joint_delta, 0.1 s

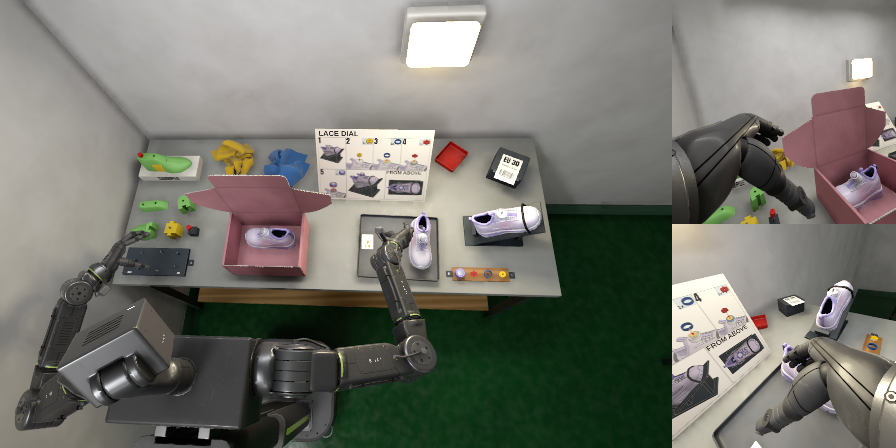R joints 3 62 -22 97 14 -46 128, 533 -454 179, 62 30 -72, 32 -94 -12, 77, tips 12 -5 105, 17 84 106, 4 84 105, -10 84 102, -23 84 88. L joints -41 48 37 131 97 -35 -2, 390 296 343, 32 -64 -70, -91 1 -42, 81, tips 13 10 103, 18 -89 104, 3 -90 105, -10 -90 102, -24 -88 86. Torso joints 881. Base. Camera 64 -358 1389, 37 8 -93, 3 -100 -7

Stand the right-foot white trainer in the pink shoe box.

R538453531379457457548499t500500500i500500500m500500500r500500500l500500501 L500501501501500500502500t500500500i500500500m500500500r500500500l500500500 T499 B500500500
